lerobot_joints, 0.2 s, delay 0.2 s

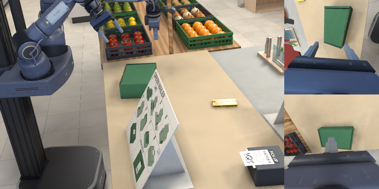R joints -29 63 -44 44 33 82 4, 638 -46 286, 1 26 -97, -6 -96 -26, 0. L joints -69 27 -34 117 -35 30 -30, 425 15 289, 50 -3 -87, -86 5 -50, 82. Torso joints 572. Base. Camera 686 -1699 859, -8 88 -47, 100 4 -9
{"right_j1.pos": -29.0, "right_j2.pos": 62.8, "right_j3.pos": -43.6, "right_j4.pos": 44.2, "right_j5.pos": 33.0, "right_j6.pos": 82.3, "right_j7.pos": 3.8, "right_grip.pos": 0, "left_j1.pos": -68.6, "left_j2.pos": 27.0, "left_j3.pos": -34.1, "left_j4.pos": 117.3, "left_j5.pos": -35.1, "left_j6.pos": 30.4, "left_j7.pos": -30.4, "left_grip.pos": 75, "t1.pos": 572.4, "forward.pos": 0.0, "left.pos": 0.0, "turn_left.pos": 0.0}

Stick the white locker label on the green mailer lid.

{"right_j1.pos": -28.7, "right_j2.pos": 63.1, "right_j3.pos": -43.6, "right_j4.pos": 43.6, "right_j5.pos": 33.1, "right_j6.pos": 82.5, "right_j7.pos": 3.9, "right_grip.pos": 0, "left_j1.pos": -68.3, "left_j2.pos": 27.2, "left_j3.pos": -33.9, "left_j4.pos": 117.0, "left_j5.pos": -34.8, "left_j6.pos": 30.4, "left_j7.pos": -30.7, "left_grip.pos": 75, "t1.pos": 572.4, "forward.pos": 32.9, "left.pos": -35.3, "turn_left.pos": 4.2}
